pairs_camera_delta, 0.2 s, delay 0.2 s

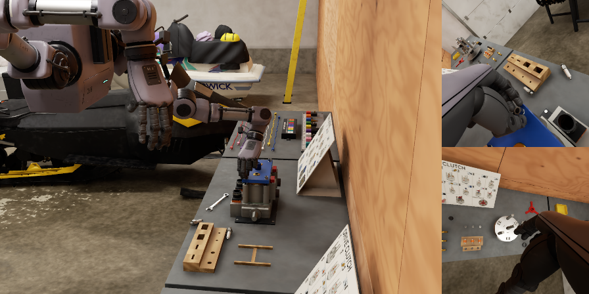R -154 -47 1047, -33 75 57, 63 63 -46, 96, tips 15 -12 123, 26 105 124, 5 106 125, -16 106 122, -40 102 103. L 97 108 1973, 3 94 33, 47 -30 83, 15, tips 16 -31 124, 22 -62 126, 5 -60 125, -12 -43 56, -28 -40 51. Base. Camera 1753, -2 -94 -33

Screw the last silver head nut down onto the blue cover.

R: position x=+0 y=+0 z=+0 thumb thumb_x=+0 thumb_y=+0 thumb_z=+0 | L: position x=+1 y=+1 z=+1 rotation rx=-0.6 ry=-33.0 rz=-11.7 grip=+1 thumb thumb_x=+0 thumb_y=+0 thumb_z=+0 index index_x=+0 index_y=-1 index_z=+0 middle middle_x=+0 middle_y=-1 middle_z=+0 ring ring_x=+0 ring_y=+2 ring_z=+4 little little_x=+0 little_y=+1 little_z=+4 | base forward=+0 left=+0 turn_left=+0.0
